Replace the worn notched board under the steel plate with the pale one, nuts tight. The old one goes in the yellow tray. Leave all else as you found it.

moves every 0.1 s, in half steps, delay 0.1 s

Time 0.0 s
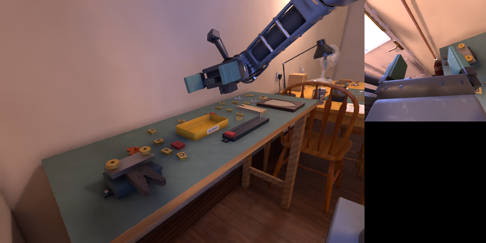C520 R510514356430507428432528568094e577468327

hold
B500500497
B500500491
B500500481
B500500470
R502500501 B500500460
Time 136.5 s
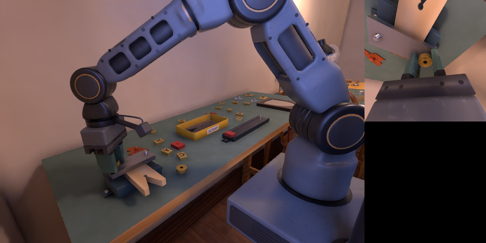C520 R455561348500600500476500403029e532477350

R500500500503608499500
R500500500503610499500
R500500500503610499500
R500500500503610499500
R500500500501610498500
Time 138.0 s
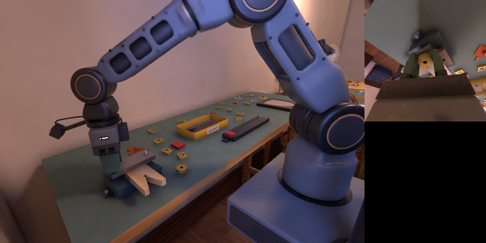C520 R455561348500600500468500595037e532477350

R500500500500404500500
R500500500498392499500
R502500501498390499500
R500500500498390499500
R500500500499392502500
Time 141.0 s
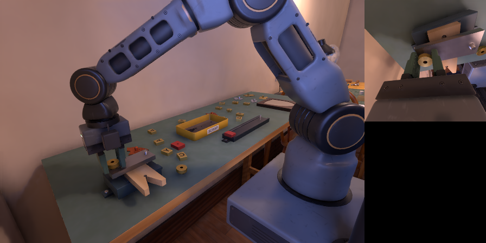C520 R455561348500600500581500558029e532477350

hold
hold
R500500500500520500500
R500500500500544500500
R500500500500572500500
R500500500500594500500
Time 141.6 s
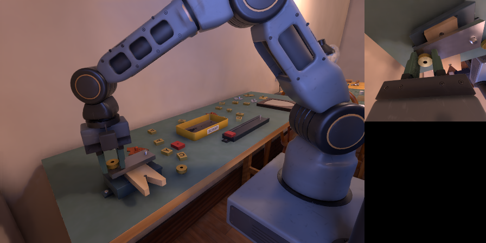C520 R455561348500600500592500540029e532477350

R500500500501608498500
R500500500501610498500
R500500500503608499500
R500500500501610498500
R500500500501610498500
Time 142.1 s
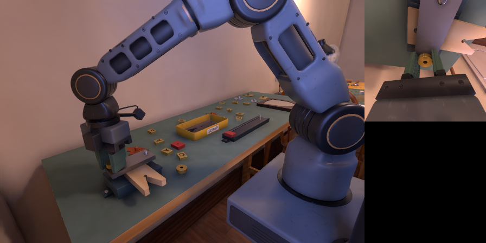C520 R455561348500600500586500449029e532477350

R500500500501610498500
R500500500501610498500
R500500500502610501500
R500500500502608501500
R500500500503610499500
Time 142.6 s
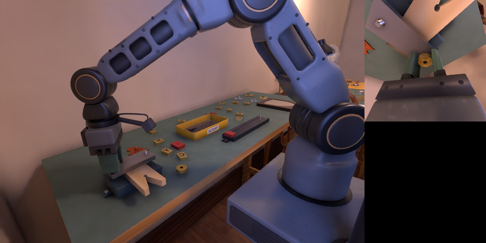C520 R455561348500600500505500400029e532477350

R500500500501610498500
R500500500503610499500
R500500500503610499500
R500500500503610499500
R500500500501610498500
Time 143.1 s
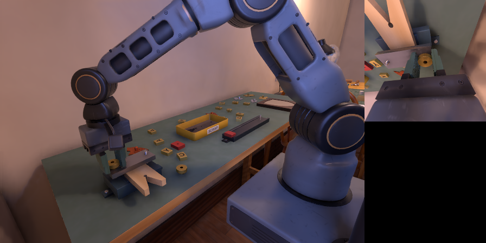C520 R455561348500600499420499440029e532477350

R500500500501610498500
R500500500501610498500
R500500500501610498500
R500500500501610498500
R500500500501610498500
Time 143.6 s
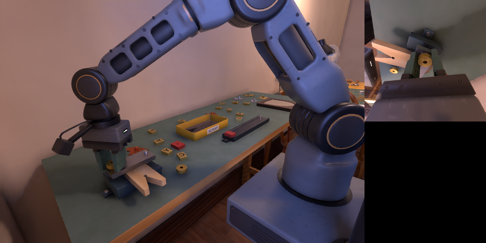C520 R455561348499600500406499534029e532477350

R500500500501610498500
R500500500501606498500
R500500500501586498500
R500500500501560498500
R500500500500532500500
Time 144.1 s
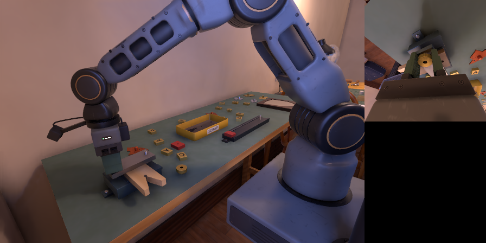C520 R455561348500600500465500594029e532477350

R500500500500512500500
hold
hold
R500500500500500500515
hold
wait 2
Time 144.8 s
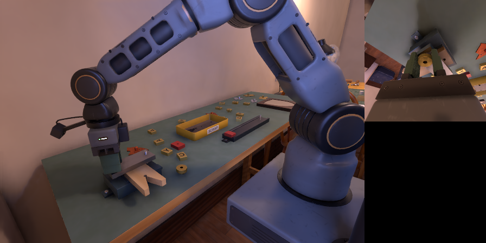C520 R455561348500600500474500597032e532477350

hold
hold
R502490501
R503472502
R511464505500490500500
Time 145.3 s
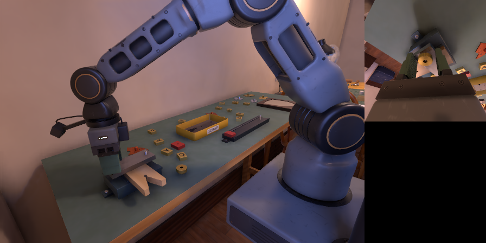C520 R455560348500600500474500597044e532477350

R527474509500474500500
R537488513500450500500
R541494513500428500500
R543498514498412499500
R547500515498402499500
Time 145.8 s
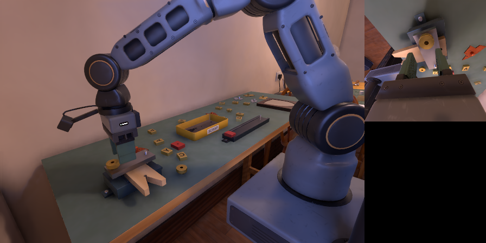C520 R463555350500600500438500578044e539472350

R546500516498398499500
R546498516500400500500
R546498516500400500500
R547500515498398499500
R546500514498398499500
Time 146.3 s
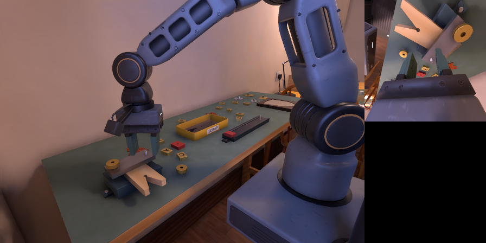C520 R475555354500600500400500500044e549468351

R545500515498398499500
R546498516500398500500
R546500516500398500500
R546504516500398500500
R545510515498400499500
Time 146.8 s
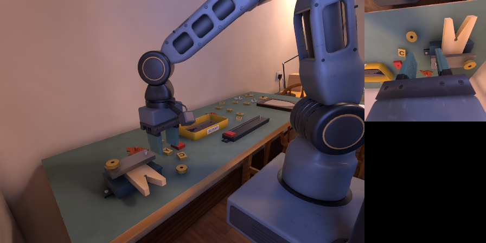C520 R487555358500600500439500421044e559464352

R539518512498404499500
R530526509498412499500
R519532507500426500500
R513536506500444500500
R508536502500462500500
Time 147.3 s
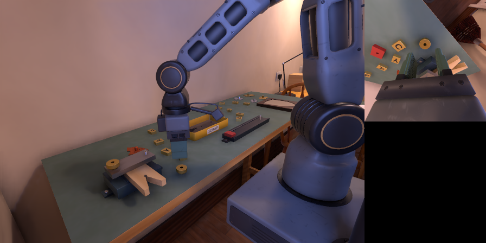C520 R495562361500600500511500401044e563463352

R504534500500482500500
R503524499
R500512500
hold
hold
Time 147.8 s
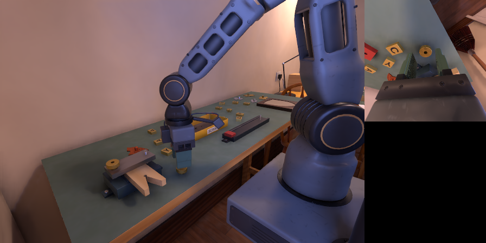C520 R496568361500600500523500403044e560464353

hold
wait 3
R501518498
R499534497
R499540497
R500530500
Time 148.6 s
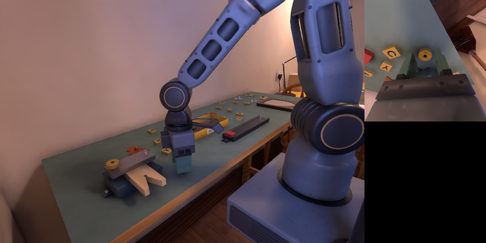C520 R495572361500600500523500403044e557465353

R502516501
hold
hold
R500500500500500500472
hold
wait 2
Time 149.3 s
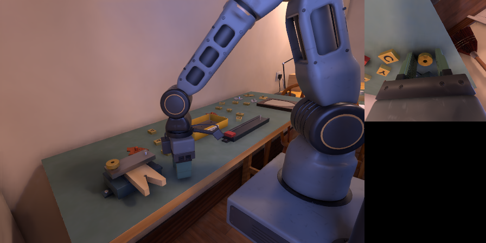C520 R495576361500600500523500403044e554466354

hold
hold
hold
hold
R500482500500494500500
R500466500500486500500
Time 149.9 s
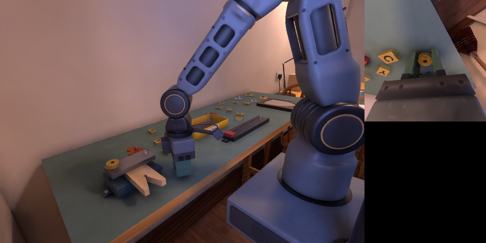C520 R495576361500600500523500403029e554466354

R500458500500464500500
R498458499500440500500
R498456499500420500500
R498454499498408499500
R495454501498402499500
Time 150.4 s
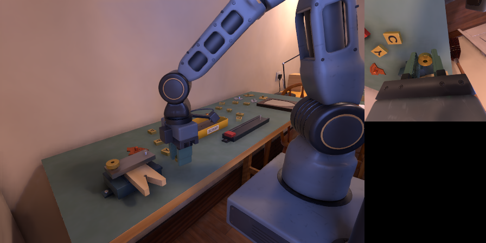C520 R495566361500600500559500419029e561464353

R487458502497400501500
R476464502499400502500
R466472503500400500500
R457484505500400500500
R455494505498400499500
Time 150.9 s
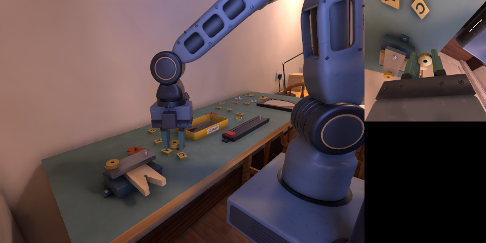C520 R491555361500600500600500496029e563463352

R453498504499402502500
R454500503499404502500
R458500503499410502500
R462500505500420500500
R466500503500436500500
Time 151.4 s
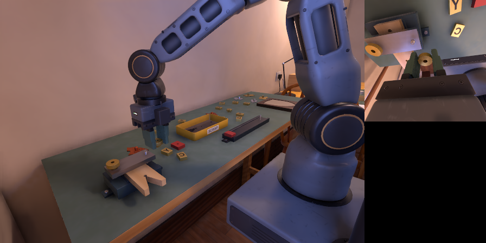C520 R479554362500600500568500573029e553466353

R468504502499450502500
R476510502499470502500
R484514504500486500500
R492512502
hold
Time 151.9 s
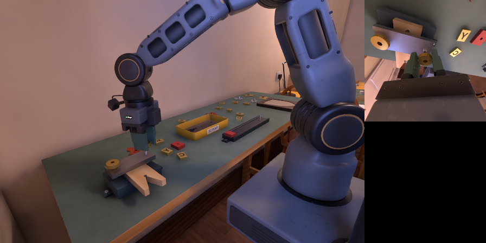C520 R472556363500600500536500593029e547469354

hold
hold
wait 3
R500504500
R500508500
R500510500
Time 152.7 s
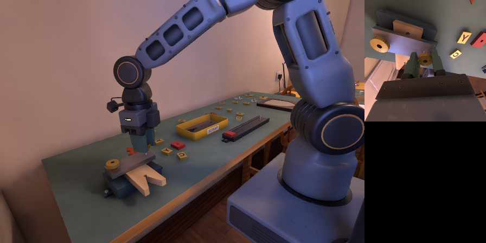C520 R472558363500600500535500594029e546469354

R500508500
R500508500
R500508500
hold
hold
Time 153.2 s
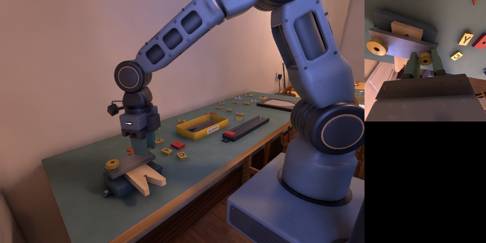C520 R472560363500600500535500594029e545469354

R500502500500520500500
R500502500500544500500
R500502500500572500500
R500502500502594501500
R500502500502606501500
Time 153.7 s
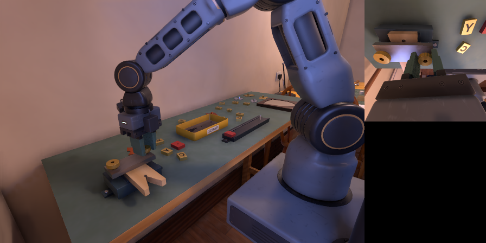C520 R472560363500600500567500575029e545469354

R500502500502610501500
R500502500502610501500
R500502500502608501500
R500502500503610499500
R500502500503610499500
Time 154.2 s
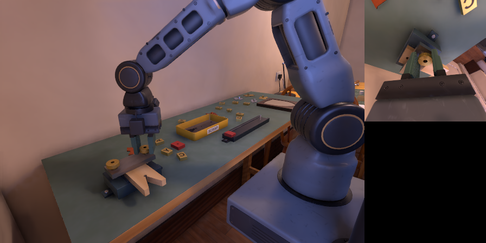C520 R472560363499600500599501487029e545469354

R500502500502608501500
R500502500502606501500
R500502500502608501500
R501502498502610501500
R501502498502610501500
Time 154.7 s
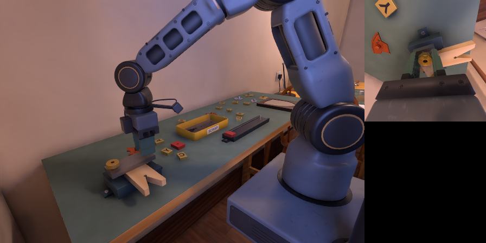C520 R472560363500600501545500411029e545469354

R500502500502608501500
R502502501503608499500
R502502501503608499500
R500502500503610499500
R501502498503608499500
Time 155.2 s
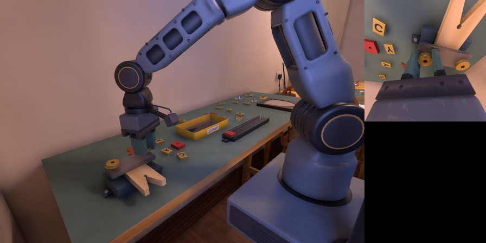C520 R472560363500600500452500412029e545469354

R501502498503608499500
R501502498503608499500
R501502498503608499500
R500502500501608498500
R500502500501610498500
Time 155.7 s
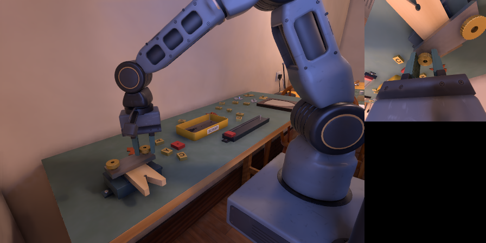C520 R472560363500600500400500490029e545469354

R500502500501610498500
R501502498501608498500
R501502498501608498500
R500502500501608498500
R500502500501606498510
